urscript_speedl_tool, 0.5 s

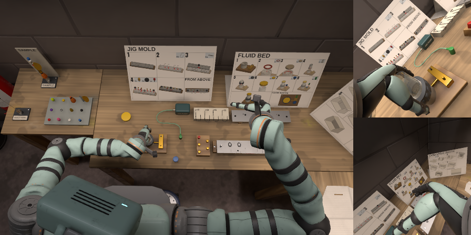R 215 709 337, -49 60 63, 87 39 31, 81, tips 13 -10 103, 18 89 104, 3 90 105. L -142 1110 340, 2 100 -1, -11 -1 -99, 72, tips 13 3 104, 20 -82 105, 6 -82 105. Base. Camera 1187, 0 93 38, 100 0 0

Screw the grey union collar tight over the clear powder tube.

speedl(in_tool([0.000, 0.000, 0.000, 0.00, 0.00, 0.00]), a=5) # right
rq_move(0) # right
set_thumb([0.000, 0.000, 0.000]) # right
set_index([0.000, 0.000, 0.000]) # right
set_middle([0.000, 0.000, 0.000]) # right
speedl(in_tool([0.001, 0.000, 0.000, 0.01, -0.01, -0.97]), a=5) # left
rq_move(128) # left
set_thumb([0.002, -0.020, 0.000]) # left
set_index([0.000, 0.027, 0.000]) # left
set_middle([0.000, 0.028, 0.000]) # left
set_base([0.000, 0.000, 0.000])
